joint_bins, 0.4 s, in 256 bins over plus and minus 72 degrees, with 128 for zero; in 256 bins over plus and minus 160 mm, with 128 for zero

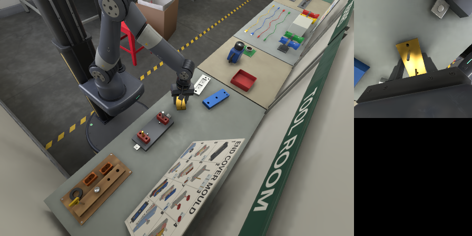R joints -23 29 95 0 57 66, 439 164 12, 0 0 -100, -68 -73 0, 50. Torso joints 356. Base. Camera 711 -314 721, -26 46 -85, 78 62 9

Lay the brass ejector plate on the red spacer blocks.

128 125 127 128 132 128 92 128 128 128 128
